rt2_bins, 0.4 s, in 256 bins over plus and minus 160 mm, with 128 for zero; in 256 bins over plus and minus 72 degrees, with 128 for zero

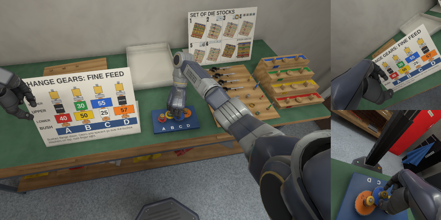R 498 -184 63, -1 0 -100, -90 44 1, 15, tips 15 26 124, 15 68 126, 6 44 74, -10 40 66, -22 39 59. L 423 259 347, 0 0 -100, -100 0 0, 14, tips 15 -27 124, 15 -67 126, 7 -44 74, -10 -40 66, -21 -39 59. Base. Head -14 54. Camera 105 -17 683, 56 -14 -81, -25 -97 0

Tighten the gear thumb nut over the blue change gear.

0 129 128 128 128 128 128 236 128 132 128 129 122 128 128 128 128 128 128 128 128 128 128 128 128 128 128 128 128 219 128 128 128 128 128 128 128 128 128 128 128 128 128 128 128 128 128 128 128 128
